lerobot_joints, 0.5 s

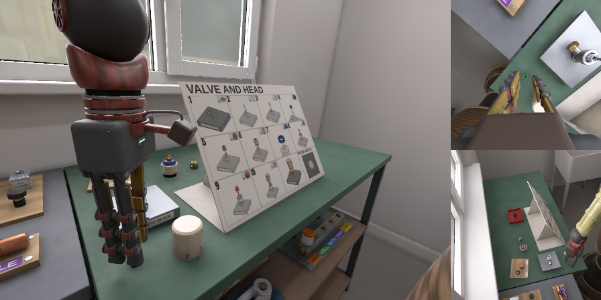R joints 15 15 42 104 0 19 -37, 462 -112 825, 0 0 -100, 37 -93 0, 30. Torso joints 249. Base. Camera 241 48 1046, 42 -85 -31, -89 -45 4
{"j1.pos": 14.7, "j2.pos": 15.3, "j3.pos": 42.0, "j4.pos": 103.8, "j5.pos": 0.2, "j6.pos": 18.7, "j7.pos": -36.7, "grip.pos": 23, "t1.pos": 249.4, "forward.pos": 0.0, "left.pos": 0.0, "turn_left.pos": 0.0}

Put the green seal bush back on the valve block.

{"j1.pos": 14.7, "j2.pos": 16.4, "j3.pos": 42.4, "j4.pos": 103.1, "j5.pos": 0.2, "j6.pos": 18.0, "j7.pos": -36.8, "grip.pos": 23, "t1.pos": 249.4, "forward.pos": 0.0, "left.pos": 0.0, "turn_left.pos": 0.0}
